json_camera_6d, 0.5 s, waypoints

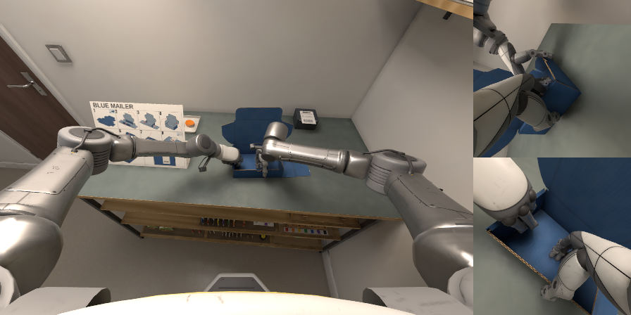R 116 59 817, 1 91 42, -13 -42 90, 63, tips 12 11 134, 25 90 135, 6 91 135, -11 93 131. L -17 28 850, 8 30 95, -100 2 8, 5, tips 17 -41 133, 25 -63 134, 8 -62 135, -11 -47 59. Base. Head 0 50. Camera 702, 0 -64 -77
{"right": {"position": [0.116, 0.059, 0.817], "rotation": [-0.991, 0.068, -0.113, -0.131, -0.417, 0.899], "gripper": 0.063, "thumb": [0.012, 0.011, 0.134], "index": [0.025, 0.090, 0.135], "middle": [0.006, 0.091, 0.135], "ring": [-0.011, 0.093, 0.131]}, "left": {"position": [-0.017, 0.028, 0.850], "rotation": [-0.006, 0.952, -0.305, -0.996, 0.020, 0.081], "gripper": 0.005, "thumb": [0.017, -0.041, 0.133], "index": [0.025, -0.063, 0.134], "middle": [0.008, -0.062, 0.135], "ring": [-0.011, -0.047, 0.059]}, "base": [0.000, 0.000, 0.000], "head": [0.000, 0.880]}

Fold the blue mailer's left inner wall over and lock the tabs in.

{"right": {"position": [0.116, 0.062, 0.822], "rotation": [-0.991, 0.066, -0.114, -0.131, -0.407, 0.904], "gripper": 0.073, "thumb": [0.012, 0.010, 0.134], "index": [0.026, 0.101, 0.135], "middle": [0.006, 0.098, 0.137], "ring": [-0.011, 0.093, 0.131]}, "left": {"position": [-0.018, 0.026, 0.846], "rotation": [-0.007, 0.947, -0.322, -0.997, 0.019, 0.078], "gripper": 0.016, "thumb": [0.016, -0.034, 0.133], "index": [0.025, -0.070, 0.135], "middle": [0.009, -0.071, 0.135], "ring": [-0.011, -0.046, 0.062]}, "base": [0.000, 0.000, 0.000], "head": [0.000, 0.880]}
